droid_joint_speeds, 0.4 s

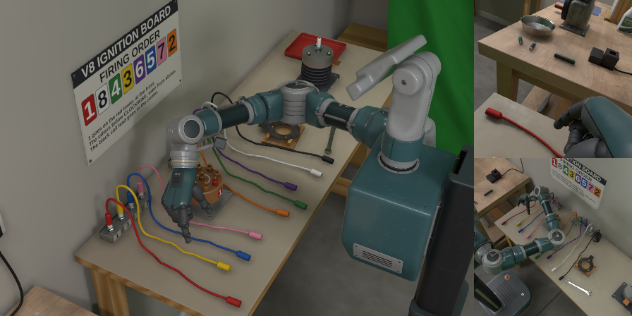R joints 78 20 -77 86 113 -73 -24, 454 114 122, -36 -1 -93, -4 100 0, 62, tips 15 -8 124, 15 95 126, 6 44 75, -10 40 67, -22 39 60. Torso joints 674. Base. Camera -128 1003 1209, 36 -68 -64, -88 -48 0

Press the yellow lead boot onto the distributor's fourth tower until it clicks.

[-0.25, 0.09, -0.18, 0.20, -0.20, 0.28, -0.03, 0.57, 0.000, 0.017, -0.004, 0.003, -0.038, -0.041, 0.000, 0.000, 0.000, 0.000, 0.000, 0.000, 0.000, 0.000, 0.000, -0.001, 0.000, 0.000, 0.000]
